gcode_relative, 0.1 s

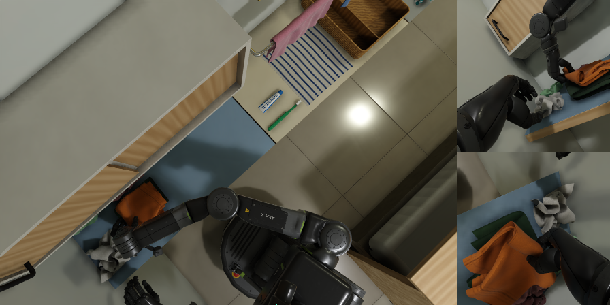R 598 129 58, 38 -49 -78, 7 86 -50, 1, tips 18 42 123, 20 59 126, 4 57 125, -13 52 122, -28 53 109. L 446 280 84, 75 -13 -65, -64 7 -76, 34, tips 14 -22 124, 21 -71 125, 4 -71 126, -13 -72 121, -28 -74 109. Base. Camera 380 -161 1179, 7 -10 -99, -82 -58 0

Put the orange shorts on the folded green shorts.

T1 G91 G1 X0.7 Y3.2 Z-0.2 A0.6 B-0.2 C-0.2 S0.0
T2 G91 G1 X0.0 Y0.0 Z0.0 A0.0 B0.0 C0.0 S34.0
